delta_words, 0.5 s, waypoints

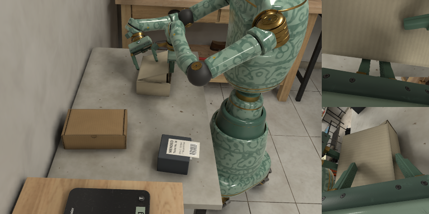R -31 816 1340, 33 53 -78, -88 48 -5, 90. L 89 816 1304, 0 99 14, 6 -14 99, 20. Base. Camera 911, 3 63 78, 100 -5 0

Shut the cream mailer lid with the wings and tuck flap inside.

R right 6 down 13 near 2 tipaway 6 ccw 2 tipleft 19 close 4 L right 9 up 17 near 59 tipnear 3 cw 5 tipleft 4 open 2 B500500500
